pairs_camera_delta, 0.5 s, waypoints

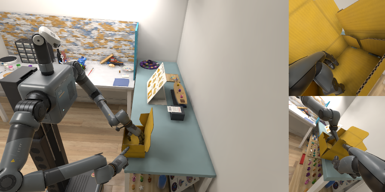R -132 412 1005, 12 63 77, 52 -70 49, 7, tips 39 71 101, 34 149 88, 6 41 64, -13 37 59. L -68 325 1225, -6 83 55, -96 -19 18, 58, tips 15 -10 123, 27 -85 125, 6 -83 124, -16 -87 121. Base. Camera 1838, 7 -83 -56

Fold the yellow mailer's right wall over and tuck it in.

R: position x=+18 y=-32 z=+40 rotation rx=-11.2 ry=-13.6 rz=-2.1 grip=-3 thumb thumb_x=+0 thumb_y=+0 thumb_z=-1 index index_x=-1 index_y=-8 index_z=+10 middle middle_x=+0 middle_y=-1 middle_z=+0 ring ring_x=+0 ring_y=+0 ring_z=+0 | L: position x=-2 y=+8 z=+8 rotation rx=-0.1 ry=-0.2 rz=+0.4 grip=+2 thumb thumb_x=+1 thumb_y=+1 thumb_z=+1 index index_x=-1 index_y=+1 index_z=+0 middle middle_x=+0 middle_y=-2 middle_z=+0 ring ring_x=+0 ring_y=+0 ring_z=+0
